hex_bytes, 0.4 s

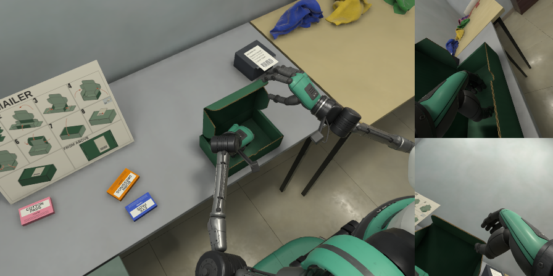R 193 707 604, -70 53 48, -35 -84 41, 41, tips 15 19 125, 20 75 125, 4 75 125, -12 72 122, -28 74 110. L 132 958 548, -7 99 14, -66 6 -75, 47, tips 15 -16 124, 21 -78 125, 4 -78 125, -12 -78 121, -27 -80 110. Base. Camera 1777, 2 85 52, 100 -2 0

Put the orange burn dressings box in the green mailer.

7FD8037DE82C7F880A3098007658028088978027FF8A18028028D48018008CA7DC800800800800800800876800800800800800800800800800800800800800800800800800800
